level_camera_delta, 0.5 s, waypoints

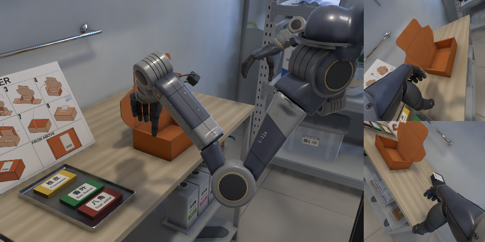R 310 452 1374, -10 100 0, -99 -10 7, 85, tips 15 -3 124, 21 96 125, 4 97 125, -13 97 122, -27 96 107. L -72 439 896, -2 100 8, 22 8 -97, 60, tips 15 -9 125, 21 -84 125, 4 -84 125, -12 -85 122, -27 -87 109. Base. Camera 1372, 1 43 90, 100 -2 0

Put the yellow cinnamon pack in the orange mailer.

R500500500500500500499t500501500i500500500m500500500r500500500l500502500 L328542466495438496499t500500500i500499499r500500500l500501500 B500500500
